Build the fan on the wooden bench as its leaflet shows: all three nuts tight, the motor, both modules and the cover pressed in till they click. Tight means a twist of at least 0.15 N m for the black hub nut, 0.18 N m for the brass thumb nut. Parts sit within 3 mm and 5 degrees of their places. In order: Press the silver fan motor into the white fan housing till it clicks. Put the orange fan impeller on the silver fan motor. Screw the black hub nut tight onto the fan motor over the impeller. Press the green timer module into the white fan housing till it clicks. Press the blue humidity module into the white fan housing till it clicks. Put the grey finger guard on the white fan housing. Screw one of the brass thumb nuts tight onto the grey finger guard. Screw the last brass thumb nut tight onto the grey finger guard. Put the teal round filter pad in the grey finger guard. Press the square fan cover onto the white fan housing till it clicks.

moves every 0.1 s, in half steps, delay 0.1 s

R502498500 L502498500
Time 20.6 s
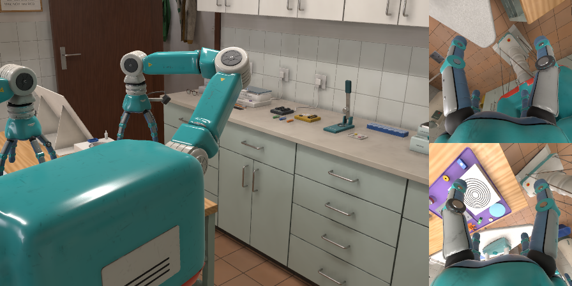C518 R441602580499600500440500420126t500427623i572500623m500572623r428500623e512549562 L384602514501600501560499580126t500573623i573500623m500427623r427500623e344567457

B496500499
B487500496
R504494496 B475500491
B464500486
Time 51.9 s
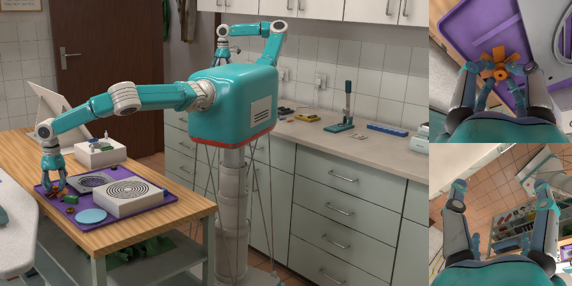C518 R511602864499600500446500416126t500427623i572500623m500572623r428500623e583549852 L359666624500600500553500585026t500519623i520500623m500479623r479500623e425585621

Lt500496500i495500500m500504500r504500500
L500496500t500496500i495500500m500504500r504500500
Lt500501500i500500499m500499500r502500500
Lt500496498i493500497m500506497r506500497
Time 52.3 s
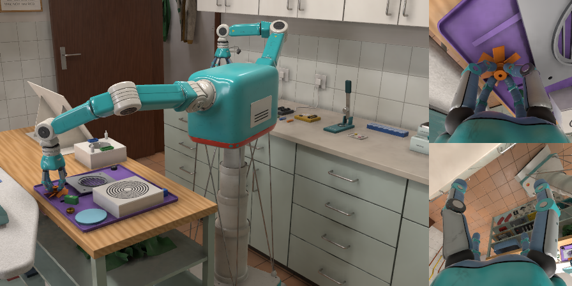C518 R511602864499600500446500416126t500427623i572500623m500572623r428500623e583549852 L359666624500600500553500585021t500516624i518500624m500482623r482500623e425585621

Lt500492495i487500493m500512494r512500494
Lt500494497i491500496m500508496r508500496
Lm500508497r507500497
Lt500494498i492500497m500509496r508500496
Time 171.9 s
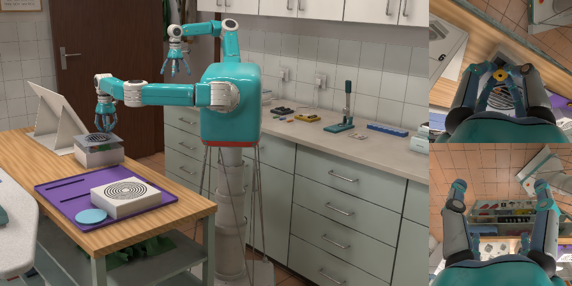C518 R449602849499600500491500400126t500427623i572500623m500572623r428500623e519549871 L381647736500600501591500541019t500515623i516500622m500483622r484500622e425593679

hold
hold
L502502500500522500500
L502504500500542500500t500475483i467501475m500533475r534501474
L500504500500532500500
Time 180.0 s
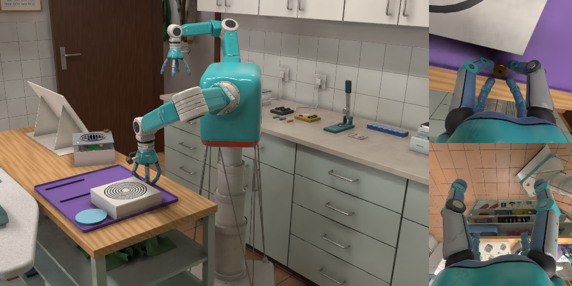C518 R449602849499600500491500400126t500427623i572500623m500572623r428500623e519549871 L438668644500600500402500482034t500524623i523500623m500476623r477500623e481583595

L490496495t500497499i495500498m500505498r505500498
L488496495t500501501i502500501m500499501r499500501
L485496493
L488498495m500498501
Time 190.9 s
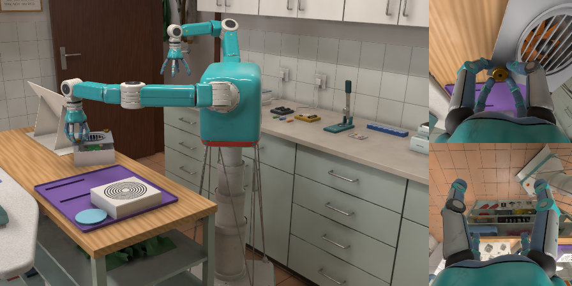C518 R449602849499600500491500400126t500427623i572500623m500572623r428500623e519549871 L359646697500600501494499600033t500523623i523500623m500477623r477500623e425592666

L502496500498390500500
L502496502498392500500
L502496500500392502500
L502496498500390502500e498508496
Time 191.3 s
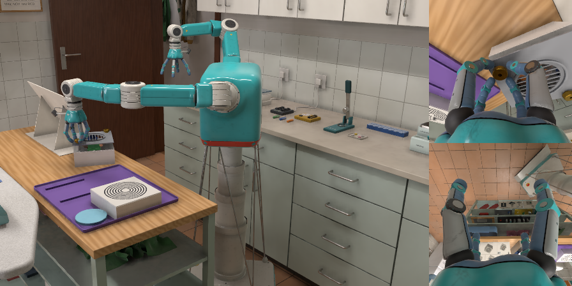C518 R449602849499600500491500400126t500427623i572500623m500572623r428500623e519549871 L359646697500600500422500563033t500523623i523500623m500477623r477500623e425592666

L502496500500390500500
L502496502500390500500
L500496500498390500500
L502496498498392500500
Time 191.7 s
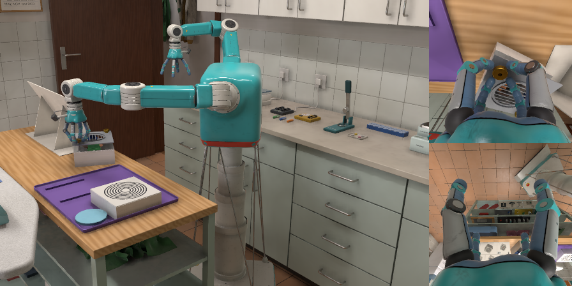C518 R449602849499600500491500400126t500427623i572500623m500572623r428500623e519549871 L359645697500600501401500484033t500523623i523500623m500477623r477500623e425593666

L502496500500392502500
L502496500500390502500
L502496500500390500500
L502496500500390500500
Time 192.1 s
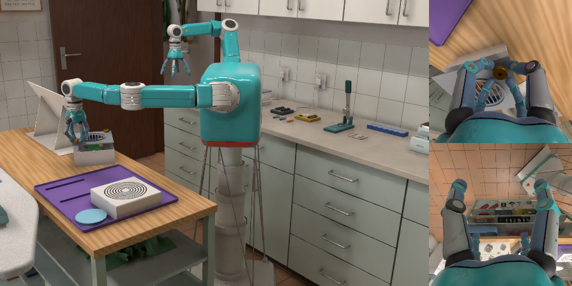C518 R449602849499600500491500400126t500427623i572500623m500572623r428500623e519549871 L359646697500600501445500416033t500523623i523500623m500477623r477500623e425593666

L502496500498392500500
L502496500498392500500
L502496500500390500500t500496500i495500500m500504500r504500500
L502496500500390502500
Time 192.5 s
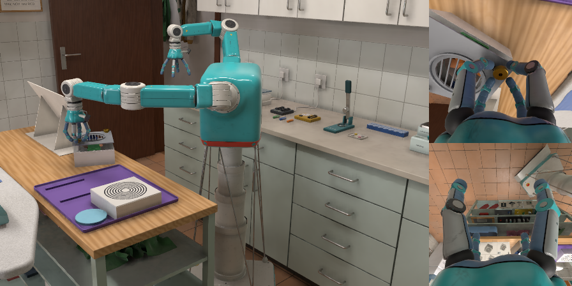C518 R449602849499600500491500400126t500427623i572500623m500572623r428500623e519549871 L359645697500600500525500403032t500523623i523500623m500477623r477500623e425592666

L500496500500412502500t500496500i495500500m500504500r504500500
L502496500500456500500t500496500i495500500m500504500r504500500
L502496500500508500500t500499500i495500500m500504500r504500500
L502498500500562500500t500501500i500500499m500504500r502500500
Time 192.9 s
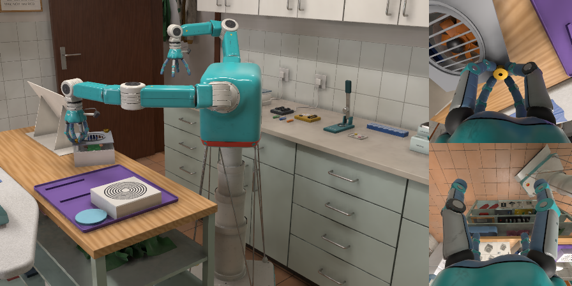C518 R449602849499600500491500400126t500427623i572500623m500572623r428500623e519549871 L359645697500600500568500427024t500518623i518500624m500481623r481500623e425592666

L502498500500598500500t500497498i495500497m500503498r504500498
L502498500500610498500t500491496i488500494m500509495r511500495
L502498500500610498500t500490496i486500494m500512494r513500494
L502496500502610500500
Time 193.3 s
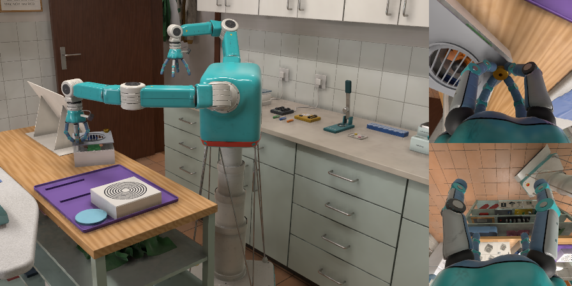C518 R449602849499600500491500400126t500427623i572500623m500572623r428500623e519549871 L359646697500600500513500401022t500518622i517500623m500483622r483500623e425592666

L500496500502610500500t500492497
L500496500500610500500i487500494
L502496500500608500500i486500493r512500494
L502496500500608500500
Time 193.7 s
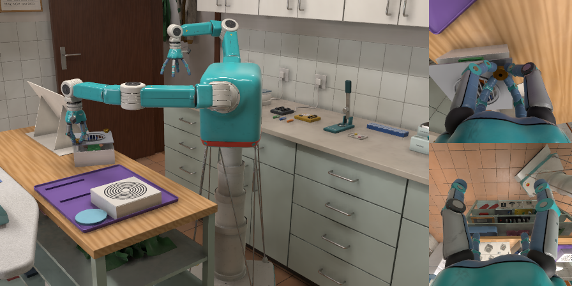C518 R449602849499600500491500400126t500427623i572500623m500572623r428500623e519549871 L359646697500600500428500431021t500517623i517500623m500483622r483500623e425592666

L502496500502610500500t500491496i485500493m500512494r513500494
L500496500502610500500
L500498500500610500500
L502496502500610500500m500513494
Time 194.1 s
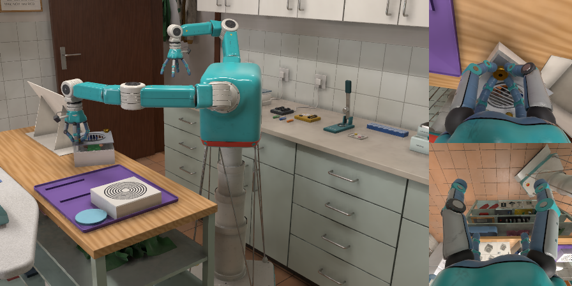C518 R449602849499600500491500400126t500427623i572500623m500572623r428500623e519549871 L359646697500600501400500507020t500517623i517500623m500483622r483500623e425592666

L502496502500610498500
L502496500500610498500
L502496500502610500500t500490495i484499492r514499493
L502498500502608500500i483499492m500515493r515499493
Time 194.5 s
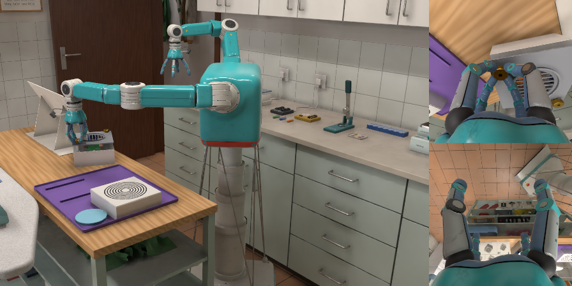C518 R449602849499600500491500400126t500427623i572500623m500572623r428500623e519549871 L359646697500600500438500579020t500517623i517500623m500483622r483500623e425592666

L502498500500608500500i483499491r515499492
L502496502500610500500t500489495i483499491m500515492r516499492
L502496500500610500500t500489494i482499490m500516491r517499491
L502496500500610498500i482499490r517499491
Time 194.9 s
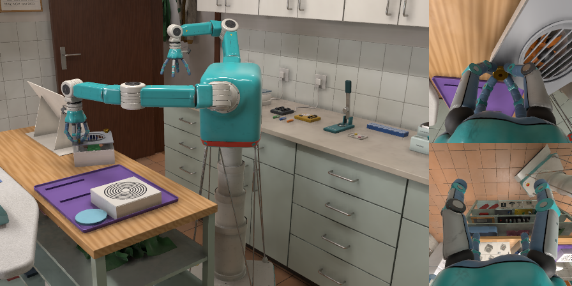C518 R449602849499600500491500400126t500427623i572500623m500572623r428500623e519549871 L359646697500600500517500599020t500517622i517500623m500483622r483500623e425592666

L502496500500608498500i482499490r517499491
L502496500502610500500i482499490m500516492r516499491
L502496500502610500500i482499491r517499491
L502496500500608500500i482498491r517498491
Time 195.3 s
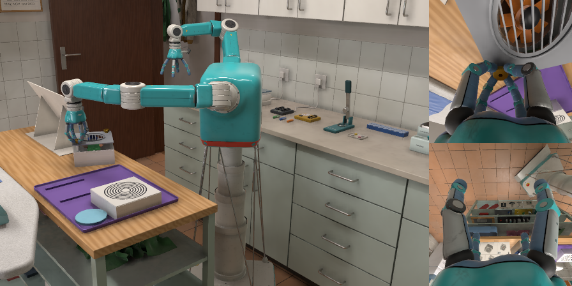C518 R449602849499600500491500400126t500427623i572500623m500572623r428500623e519549871 L359646697500600501578500562020t500517622i516500623m500483622r483500622e425592666

L502496500500608500500t500494497i490499495m500509496r509499496
L502496500500610500500t500499500i499500500m500501500r501500500
L502496500500588500500t500501500i501500500m500499500r499500500
L502498500500546500500t500502500i502500500m500498500r498500500
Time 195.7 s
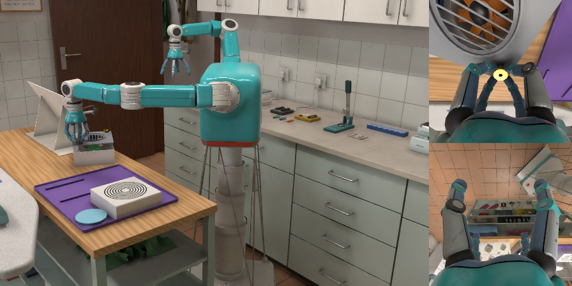C518 R449602849499600500491500400126t500427623i572500623m500572623r428500623e519549871 L359646697500600501597500476022t500518623i518500623m500482623r482500623e425592666

L502498500t500503499i503500499m500497499r497500499
Lt500503500
Lt500502500i502500500m500498500r498500500
Li503500501m500498501r498500501
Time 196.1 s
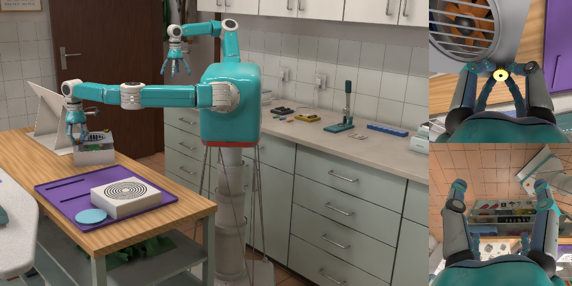C518 R449602849499600500491500400126t500427623i572500623m500572623r428500623e519549871 L359646697500600501594500465029t500521622i522500623m500479623r478500623e425592666

Lt500501501m500498501r498500501
Lt500501501
L502496500500476500500t500501500
L502494500500436500500t500501500i501500500m500499500r499500500
L502494500500408500500
L502494500498398500500
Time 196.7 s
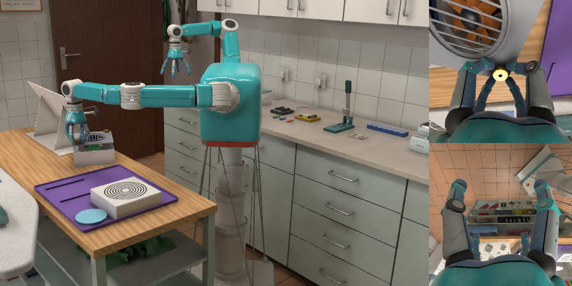C518 R449602849499600500491500400126t500427623i572500623m500572623r428500623e519549871 L359646697500600501600500496032t500523623i523500623m500478623r477500623e425592666

L502494500498398500500
L502494500500398502500
L502496500500398502500
L502496498500398500500
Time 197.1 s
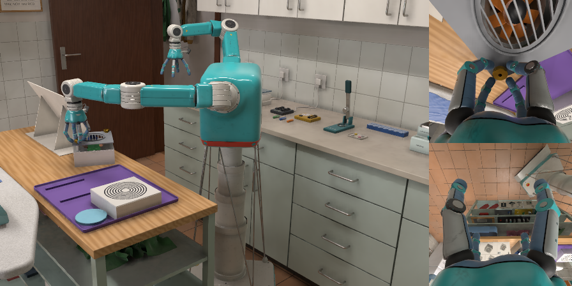C518 R449602849499600500491500400126t500427623i572500623m500572623r428500623e519549871 L359646697500600500573500568032t500523623i523500623m500477623r477500623e425592666

L500494500500398500500
L500494502500398500500
L502496500500398500500
L502496498498396502500
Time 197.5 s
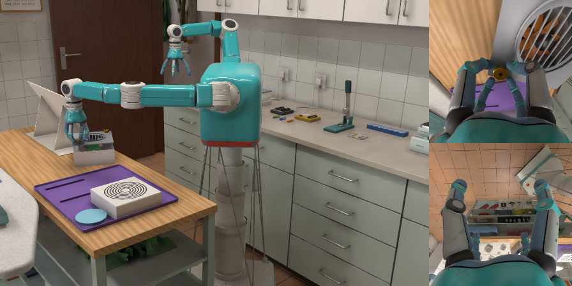C518 R449602849499600500491500400126t500427623i572500623m500572623r428500623e519549871 L359646697500600501505499600032t500523623i523500623m500477623r477500623e425592666

L502496500498396502500
L502496502500398500500
L502496500500398500500e500506502
L502496500500398500500
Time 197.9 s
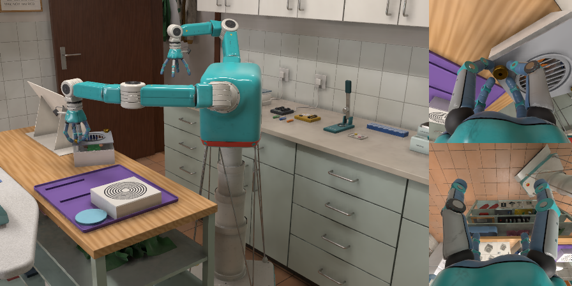C518 R449602849499600500491500400126t500427623i572500623m500572623r428500623e519549871 L359646697500600501432500574032t500523623i523500623m500477623r477500623e425592666

L502498500498398502500
L502498500498398502500
L502496498500398500500
L502496498500398500500
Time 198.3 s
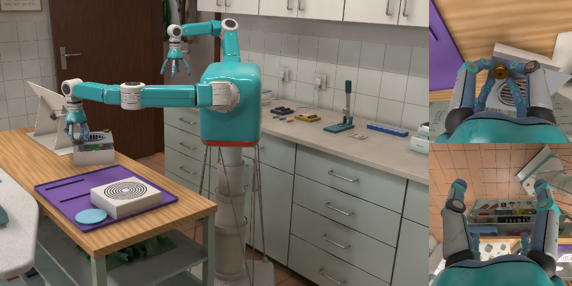C518 R449603849499600500491500400126t500427623i572500623m500572623r428500623e519549871 L359646697500600500400500505032t500523623i523500623m500477623r477500623e425592666

L502496500500398500500
L500496502498398500500
L500496500498398500500
L502496500500398502500
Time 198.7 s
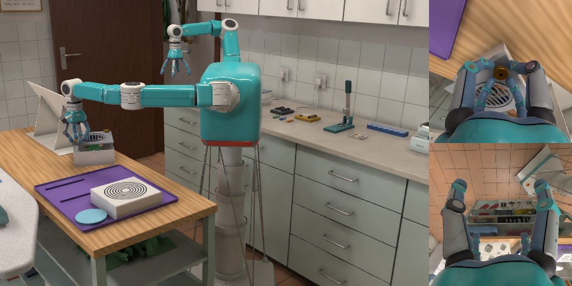C518 R449602849499600500491500400126t500427623i572500623m500572623r428500623e519549871 L359646697500600500425501433032t500523623i523500623m500477623r477500623e425592667

L502496498500396502500
L502496498500398500500
L502496502500398500500
L502496502498398500500
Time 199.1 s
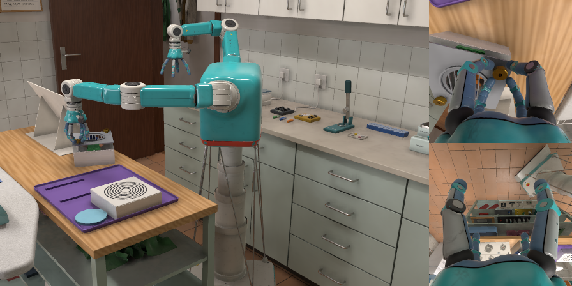C518 R449602849499600500491500400126t500427623i572500623m500572623r428500623e519549871 L359646697500600501494501400032t500523623i523500623m500477623r477500623e425592666

L502496500498398500500t500495500i495500500m500504500r505500500
L502496500500398500500
L502494500500420502500t500495500i495500500m500504500r505500500
L502496498500462502500t500495500i494500500m500504500r505500500
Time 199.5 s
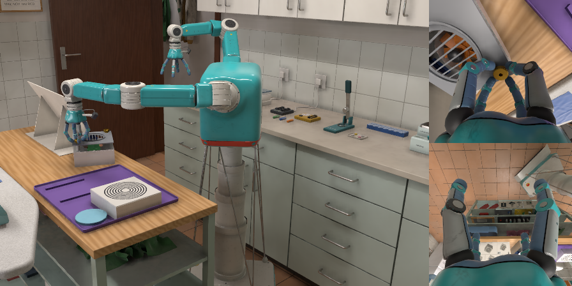C518 R449602849499600500491500400126t500427623i572500623m500572623r428500623e519549871 L359646697500600500559500419027t500519623i520500623m500479623r480500623e425592667

L502496500500516500500t500499500i495500500m500504500r506500500
L502498500500568498500t500499499i498500499m500501499r502500499
L502498500500600498500t500494497i491500495m500508496r508500495
L502498500502610500500t500489495i485500492m500514493r515500492
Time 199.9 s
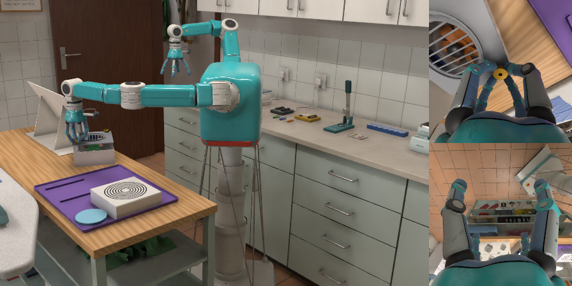C518 R449602849499600500491500400126t500427623i572500623m500572623r428500623e519549871 L359646697500600500544500410023t500518623i518500624m500481623r482500624e425592666

L502498500502610500500i486500493
L502498500500610500500t500491496i487500494m500512495r513500494
L502498502500608500500t500492496
L502496502500608500500t500491495i486500493m500513494r515500493
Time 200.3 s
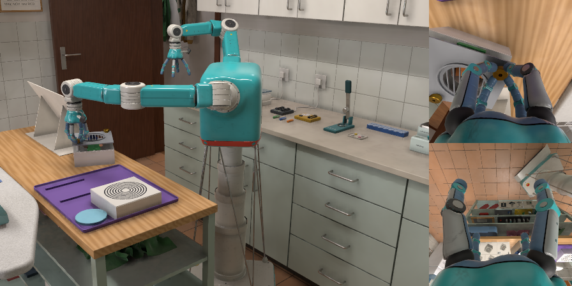C518 R449602849499600500491500400126t500427623i572500623m500572623r428500623e519549871 L359646697500600500463500407020t500516623i517500623m500483622r483500623e425592666

L502496500500610500500t500489495i484500492m500515493r516500492
L502498500500610498500t500488494i482500491m500516492r518500491
L502498500502610498500t500490495i485500492m500514493r515500492
L502496500502610500500t500491496i487500494m500512495r514500494
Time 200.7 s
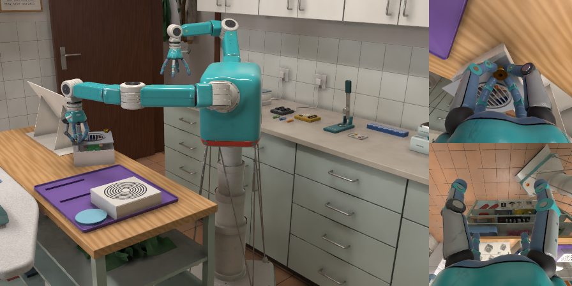C518 R449602849499600500491500400126t500427623i572500623m500572623r428500623e519549871 L359646697500600500406500465020t500516623i516500623m500483622r483500623e425592667

L502496500500608500500t500490495i485500492m500514493r515500492
L502498500500608500500t500489495i484500492r516500492
L502498500500610500500i483500491m500516492r517500491
L502496500502610500500t500488494r518500491
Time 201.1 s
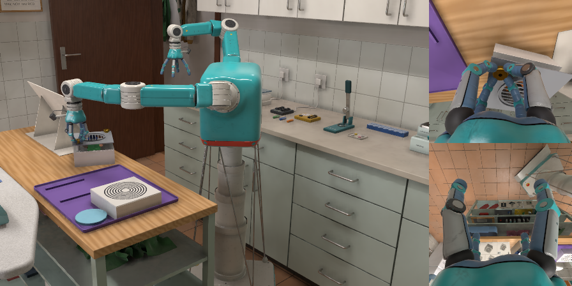C518 R449602849499600500491500400126t500427623i572500623m500572623r428500623e519549871 L359646697500600500411500546020t500516623i516500623m500483622r483500623e425592666

L502496500500610498500
L502498500500610500500
L502498500502608500500
L502496498502608500500
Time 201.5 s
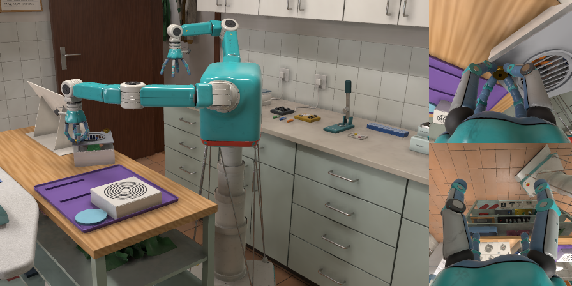C518 R449602849499600500491500400126t500427623i572500623m500572623r428500623e519549871 L359646697500600500465500594020t500516623i516500623m500483622r483500623e425592666

L502498500500610500500
L502498500500610500500
L502496498500610500500
L502498498500610498500
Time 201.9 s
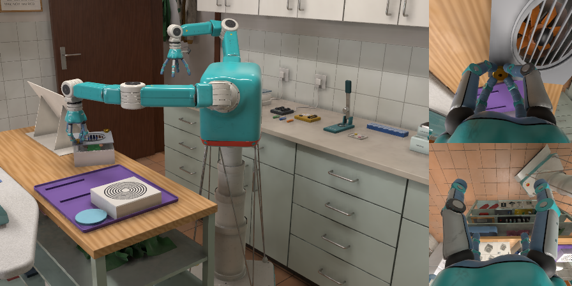C518 R449602849499600500491500400126t500427623i572500623m500572623r428500623e519549871 L359646697500600501554500584020t500516623i516500623m500483622r483500623e425592666

L502498500500608498500
L502498500500608500500
L502498498500610500500t500494497i491500496m500509496r509500496
L502498500500610500500t500501500i500500501m500501500r501500500
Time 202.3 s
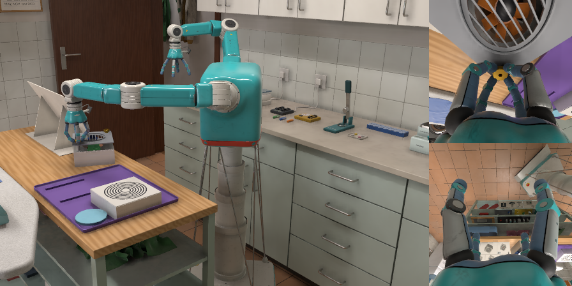C518 R449602849499600500491500400126t500427623i572500623m500572623r428500623e519549871 L359646697500600500599500516020t500516623i516500623m500483622r483500623e425592666

L500498500500584500500t500502500i501500500m500499500r499500500
L502498500500540500500t500503500i502500500m500497500r498500500
L502498500t500503500i503500500m500496500r497500500
L500496500500502500500t500503500i503500500r496500500
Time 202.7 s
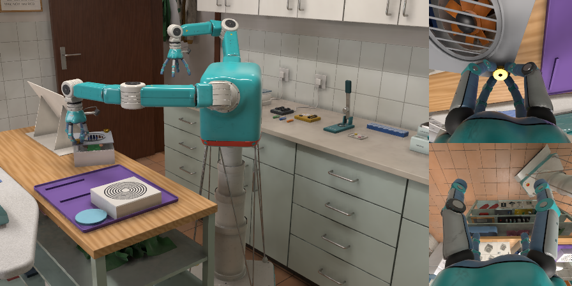C518 R449602849499600500491500400126t500427623i572500623m500572623r428500623e519549871 L360646697500600500595500468026t500519623i519500623m500480623r481500623e425592666

hold
Lt500502500i503500500
L502496500m500499500
hold
L502496500500470500500t500501500
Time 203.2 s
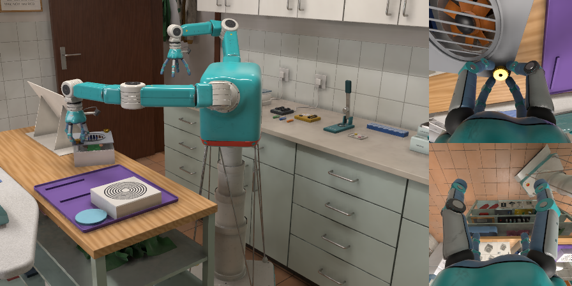C518 R449602849499600500491500400126t500427623i572500623m500572623r428500623e519549871 L359646697500600500594500467031t500522623i523500624m500478623r477500623e425592666

L502494500500426500500
L502494500500400500500
L502496500500392500500
L502496500500390500500
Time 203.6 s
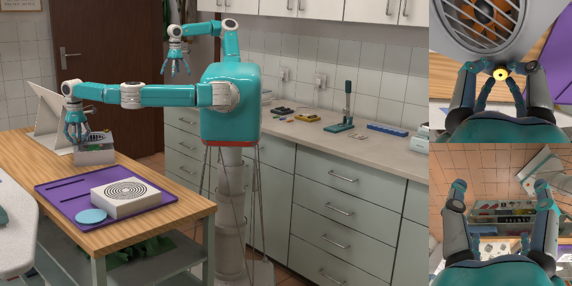C518 R449602849499600500491500400126t500427623i572500623m500572623r428500623e519549871 L359646697500600501597500524033t500523623i523500624m500477623r477500623e425592666

L502494500498390502500
L502494500498390502500e498506498
L502494500500390502500
L502496500500392500500
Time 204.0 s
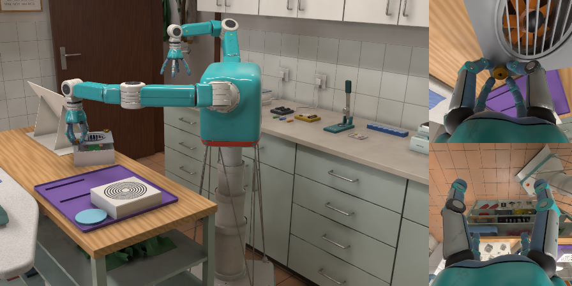C518 R449603849500600500491500400126t500427623i572500623m500572623r428500623e519550871 L360646697500600500547500588033t500523623i523500624m500477623r477500623e425593666

L502494500500392500500
L502496502500390500500
L502496500500390502500
L502496500498392502500
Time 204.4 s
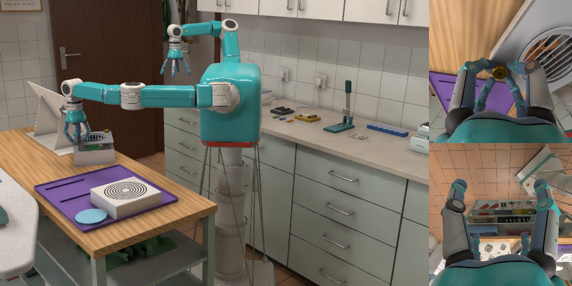C518 R449602849499600500491500400126t500427623i572500623m500572623r428500623e519550871 L360646697500600501466499594033t500523623i523500624m500477623r477500623e425592666

L502498498498390500500
L500496500500390500500
L500496502500390502500
L502496500500390502500
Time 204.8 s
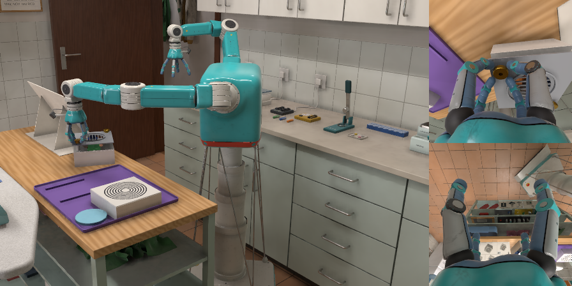C518 R449602849499600500491500400126t500427623i572500623m500572623r428500623e519550871 L359646697500600501408500539033t500523623i523500624m500477623r477500623e425592666

L502496498500392500500
L502496500500392500500
L502496502498390500500
L502496500498390500500
